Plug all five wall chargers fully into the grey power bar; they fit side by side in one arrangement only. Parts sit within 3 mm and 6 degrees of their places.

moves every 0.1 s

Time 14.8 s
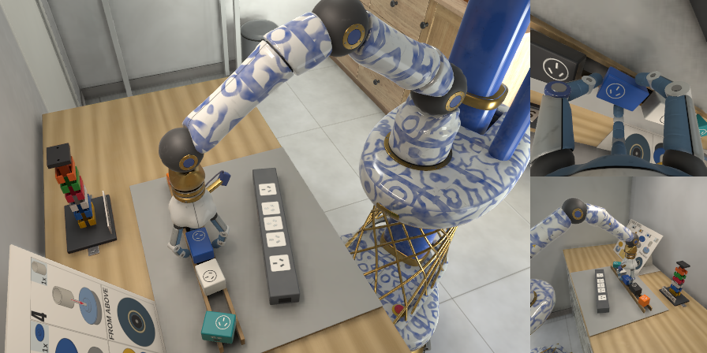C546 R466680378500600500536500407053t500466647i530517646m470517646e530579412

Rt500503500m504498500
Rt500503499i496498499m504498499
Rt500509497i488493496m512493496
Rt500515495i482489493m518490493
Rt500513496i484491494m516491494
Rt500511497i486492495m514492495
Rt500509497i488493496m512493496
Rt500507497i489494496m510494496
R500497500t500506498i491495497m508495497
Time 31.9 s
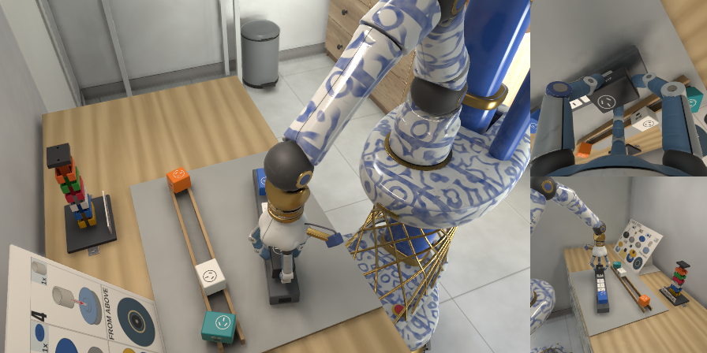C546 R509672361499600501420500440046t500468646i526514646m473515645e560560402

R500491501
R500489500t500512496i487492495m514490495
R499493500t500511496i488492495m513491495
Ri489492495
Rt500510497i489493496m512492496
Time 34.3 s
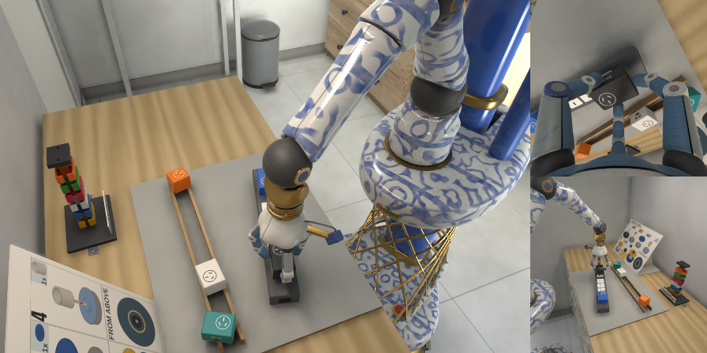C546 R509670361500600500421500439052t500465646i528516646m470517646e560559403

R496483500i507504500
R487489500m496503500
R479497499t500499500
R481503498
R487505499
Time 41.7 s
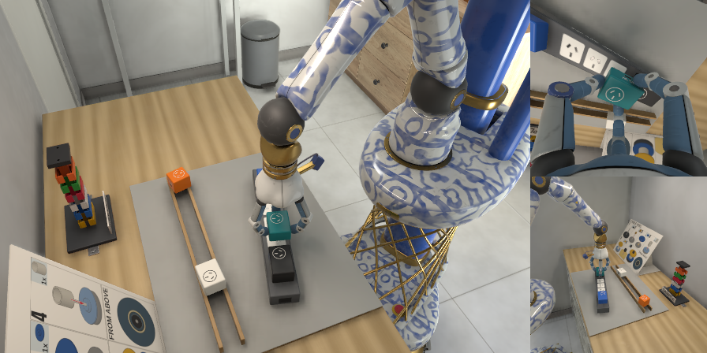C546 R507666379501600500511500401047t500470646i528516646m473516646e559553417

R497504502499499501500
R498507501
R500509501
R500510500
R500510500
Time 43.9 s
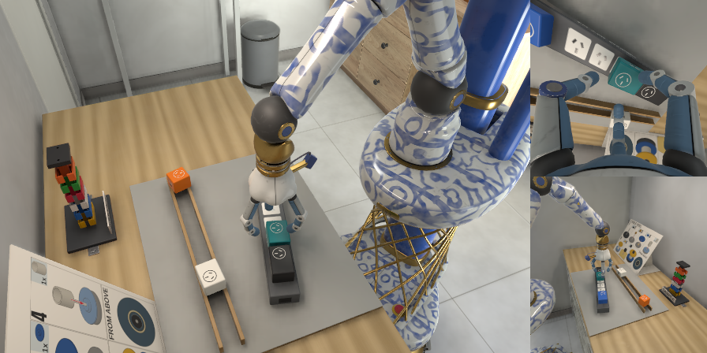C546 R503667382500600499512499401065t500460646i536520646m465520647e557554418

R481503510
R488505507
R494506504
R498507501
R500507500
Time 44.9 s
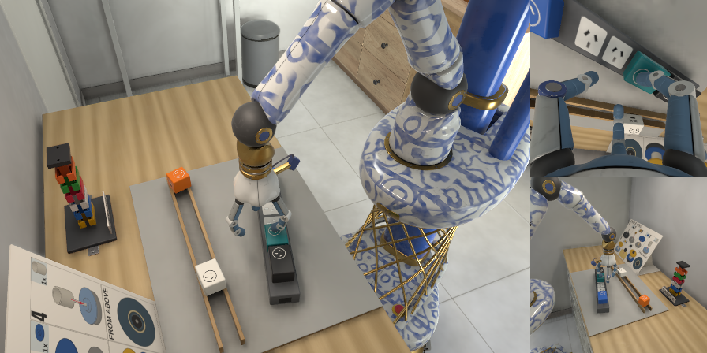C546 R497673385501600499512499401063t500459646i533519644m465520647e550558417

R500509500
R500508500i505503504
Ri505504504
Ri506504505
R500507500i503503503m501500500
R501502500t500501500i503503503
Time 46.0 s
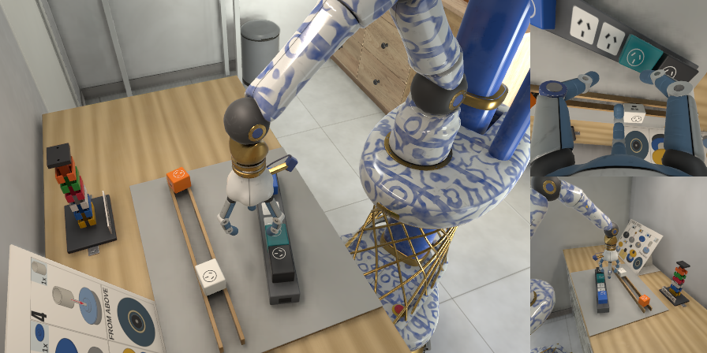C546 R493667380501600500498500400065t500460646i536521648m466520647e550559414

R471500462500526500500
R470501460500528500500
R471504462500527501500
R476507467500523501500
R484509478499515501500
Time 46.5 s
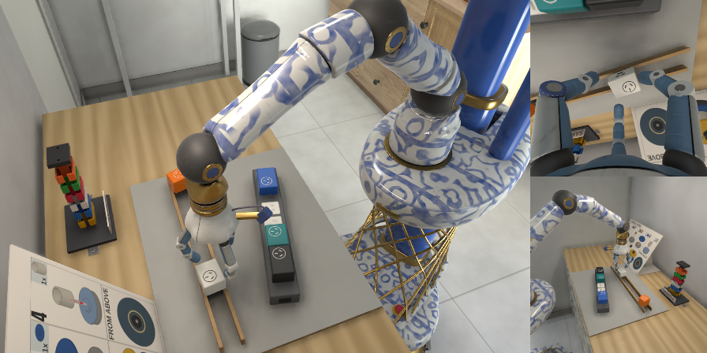C546 R478669359501600501451501413064t500460646i535520646m466520647e540575399

R491509489499508501500
R496506496
R499502499
hold
hold
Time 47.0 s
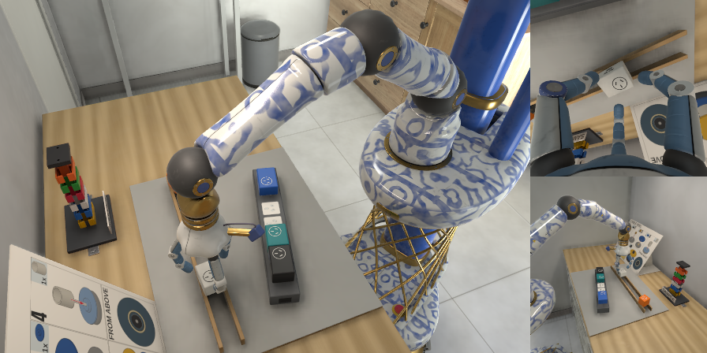C546 R475671356500600500445500417064t500460646i535520646m466520647e539579397

R499501503
R499503504500501500500
R499508503
R499513501
R500515500
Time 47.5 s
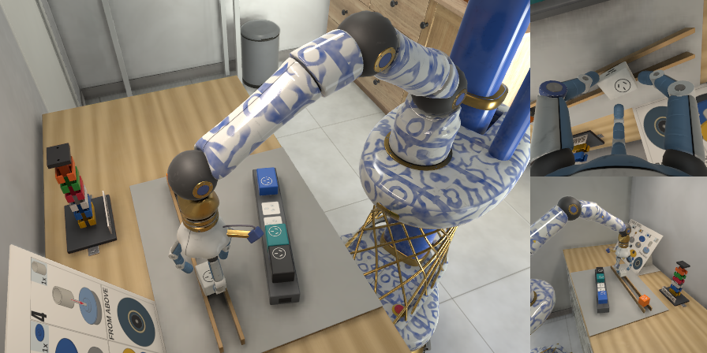C546 R475675357500600500444500417064t500460646i535520646m466520647e538580397

R501514500t500502500i498499500m502498500
R500509500t500505500i496498500m504497500
R500505501m504497500
Rt500504500i496498500m504498500
Rt500504500i496498500m504498500
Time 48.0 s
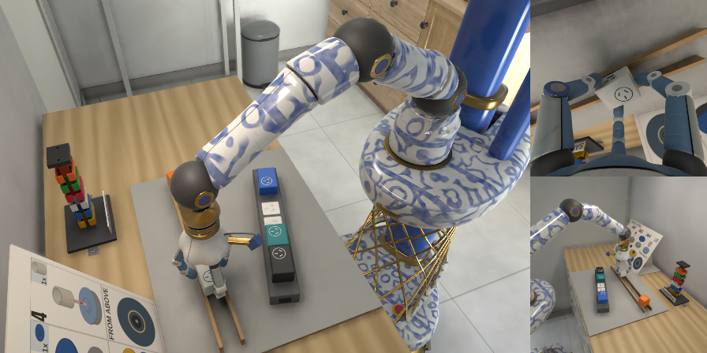C546 R475679357500600500444500417054t500465646i531518646m470517647e537582397

Rt500504500i496498500m504498500
Rt500501500
Rt500507498i490494497m511494496
Rt500514495i482490493m518489492
Rt500515495m518489492
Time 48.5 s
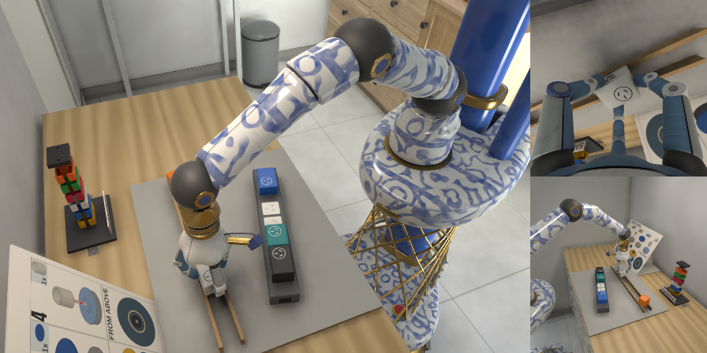C546 R475679357500600500444500417047t500468646i527515646m473516646e537582397

R500495500t500513496i485492494m516491494
R500487500t500512496m515491494
R501474501t500511496i486492494
R503464505500501500500i487493495m514491495
R510464515500503500500m513491495
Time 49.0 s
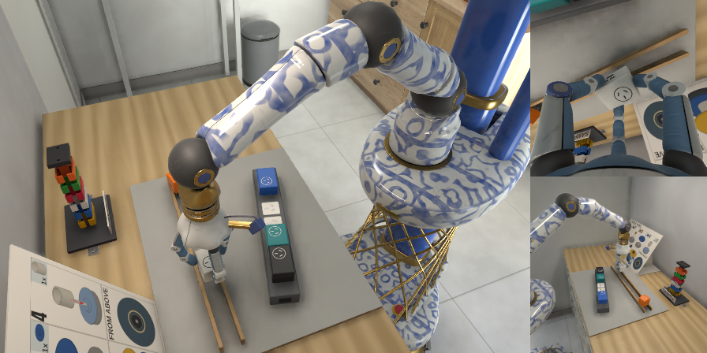C546 R476667359500600500443500418047t500469646i527515646m473516646e540577399

R516469526500505500500
R522480536500507500500m514491495
R526492542500509500500
R528498544501509499500
R528500544501509499500
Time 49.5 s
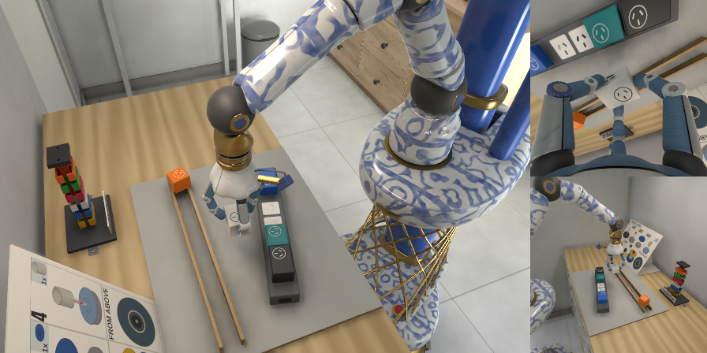C546 R489660380500600499431499427047t500469646i527515646m473516646e552559411

R528500545501509499500
R528501545501509499500
R526506541501509499500
R522510535500507499500
R514512524500505499500
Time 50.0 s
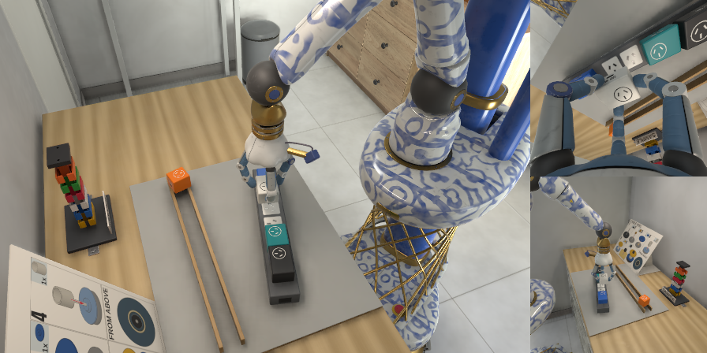C546 R502663402500600499421499439047t500469646i527515646m473516646e563550422

R507510513
R503506505
R501502501501500500500
hold
hold
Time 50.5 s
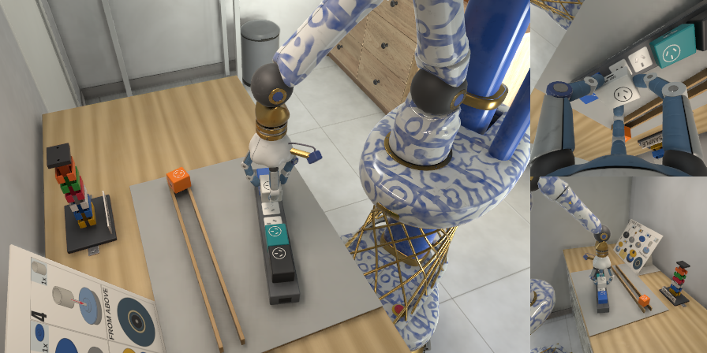C546 R503666404500600500420500440047t500469646i527515646m473516646e563550423

R500501500
R500504500500500499500
R500508500
R500511500
R501511500e495504493
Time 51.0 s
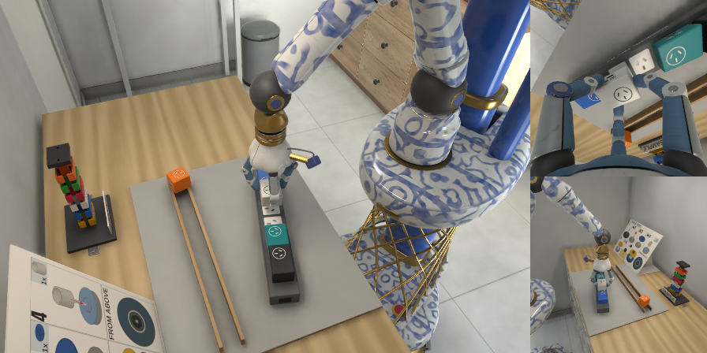C546 R503670404501600500420501440047t500469646i527515646m473516646e560552422

R500510500
R500509500
R500506501
R500503500
hold
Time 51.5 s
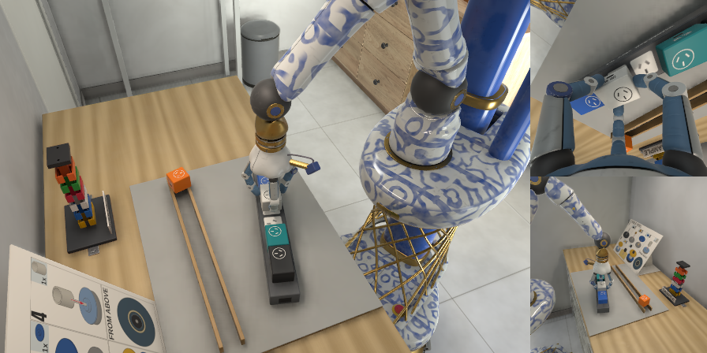C546 R504673404501600500420501440047t500469646i527515646m473516646e558553419

hold
Rt500508497i491494496m511492496
R500499500t500503499i497498499m504497499
Rt500499500i500501500m500501500
R500497500t500499500i501501500m499501500
R500493500t500499500i501501500m499501500
R499489500t500498500i502501500m498501500
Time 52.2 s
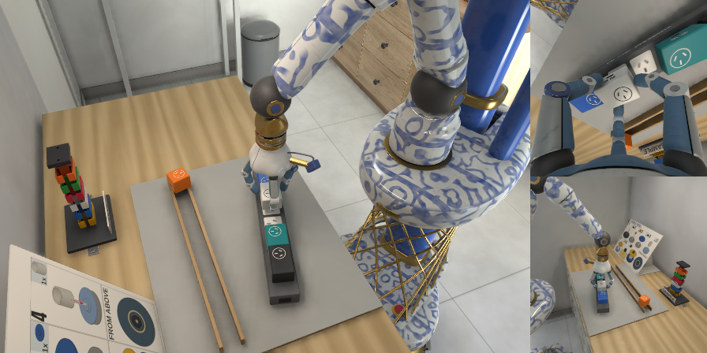C546 R504671404501600500420501440051t500466646i529517646m470517646e559552420

R497485498t500494500i505503500m495503500
R494484494t500493500i506503500m494503500
R487490488
R481498483500500501500
R484503485
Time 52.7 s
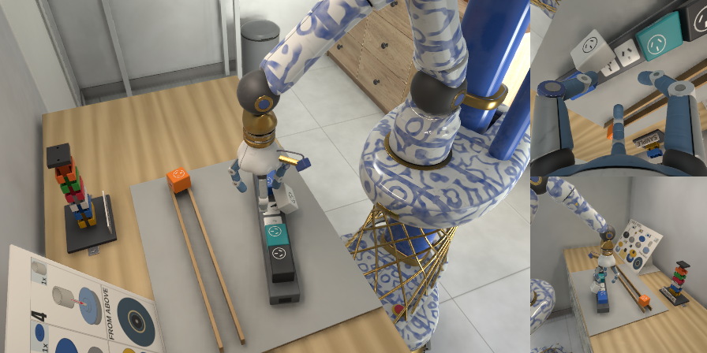C546 R497666398500600500420500440065t500459646i535520646m465520646e559553419

R490505491
R496506496
R499507499
R500507500
R500508500
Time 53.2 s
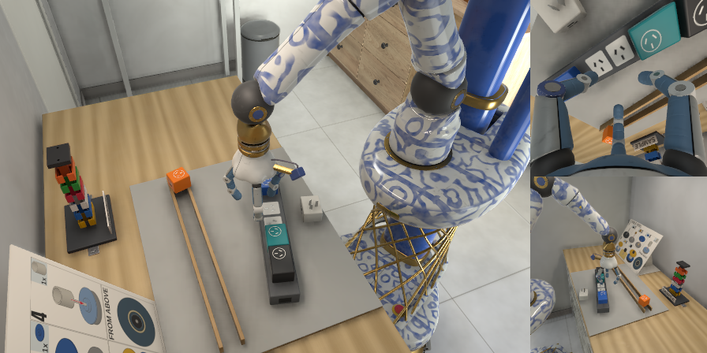C546 R495670397500600500420500440065t500459646i535520646m464520646e555555416

R500508500t500500501i501501501
R500507500
R500507500
R500507500
R500504500
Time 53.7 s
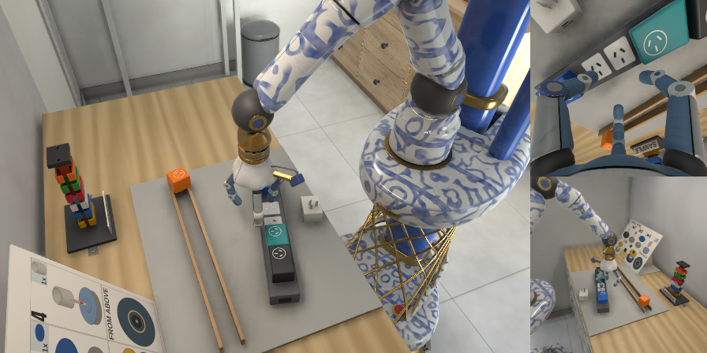C546 R495674397500600500420500440066t500459647i536521647m464520646e553557415

hold
hold
R500495501t500502499i497498499m502499499
R502489501t500506499i493496499m507496499
R510481502502500500500t500502500i498499500m502499500
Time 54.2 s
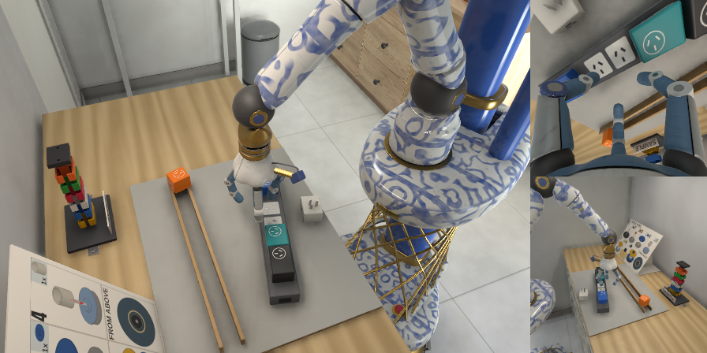C546 R496671397500600500420500440058t500462646i532518646m468518646e555556416

R519477503505501500500m499501501
R531483505507502501500
R540494507509502501500t500499500
R545505509511502501500
R545514509511502500500
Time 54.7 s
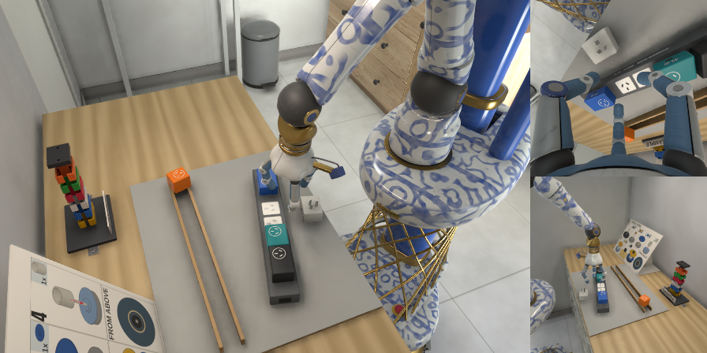C546 R516667401498599516418507443062t500461647i533519647m466520647e569549418

R538521507509502500500
R528524505507501500500i501500500
R517519503
R507511501501501499500
hold
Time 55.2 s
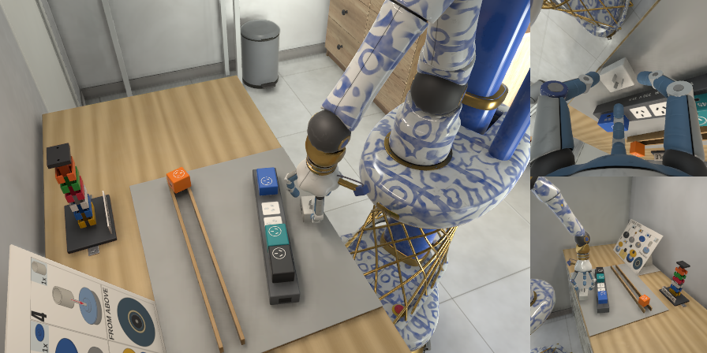C546 R527676404498597524417512446062t500461647i534519647m466520647e571551413

R500501500500500500500
hold
hold
R500502501500499500500
R502505501500498500500
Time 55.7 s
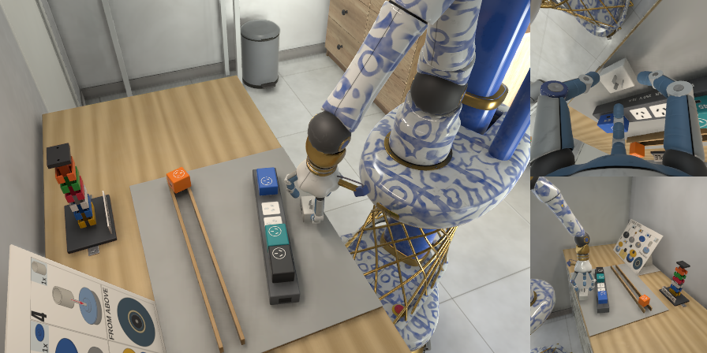C546 R527677404498597524418512445062t500461647i534519647m466520647e570551412

R502509502
R500512503
R499513503
R500512503
R500510503
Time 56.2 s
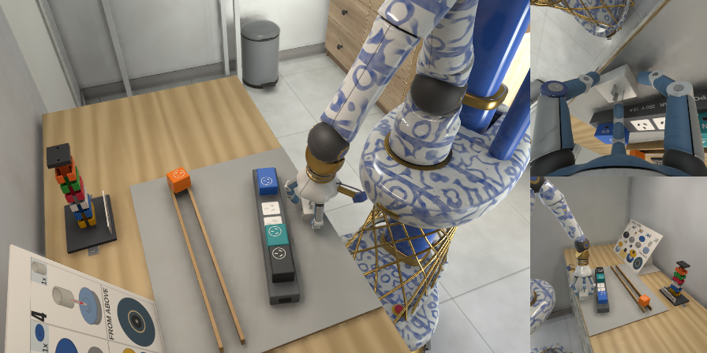C546 R527684405498597524418512444062t500461647i534519647m466520647e567553409

R500507502
R500503501
hold
R500500500
Rt500505500i495498500m505497500
hold
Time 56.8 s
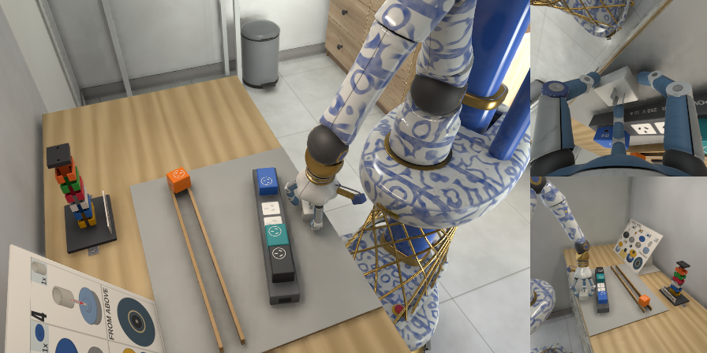C546 R527685406498597524418512444057t500464647i532518647m468518647e566554408

Rt500505500i495498500
Rt500501500i499499500m501499500
Rt500505499i493496498m507496498
Rt500512497i485491495m515491495
Rt500518494i479487491m522487491
Rt500516494i482489492m519488491
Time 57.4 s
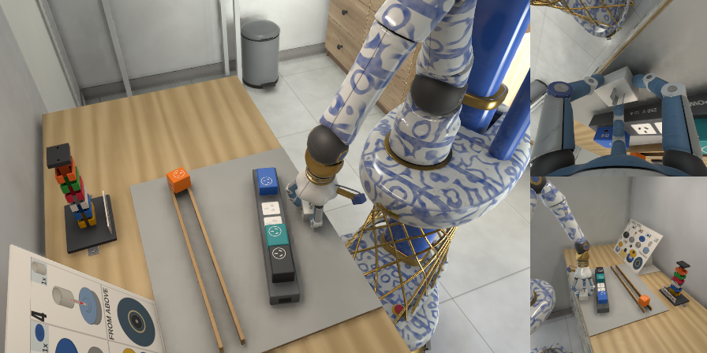C546 R527685406498597524418512444045t500468646i526515646m473516646e566554408

Rt500513495i486492494m516490493
Rt500510497i488494496m513492495
Rt500509497i490495496m511492496
Rt500508497m510493496
Rt500508498i491495497
R500498500i492495497m509493497
R500493500t500509497i491495496m511492496
